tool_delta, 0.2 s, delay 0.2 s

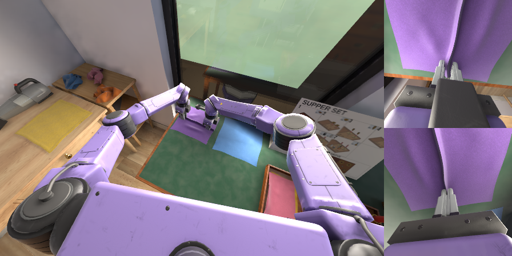R 102 675 429, 0 100 0, 46 0 89, 2. L -55 675 514, 0 100 1, -46 0 -89, 18. Base. Head 10 58. Camera 688, 0 85 53, 100 0 0

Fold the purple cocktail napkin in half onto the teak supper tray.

R500501503500500500502 L500499503500500500495 E500500
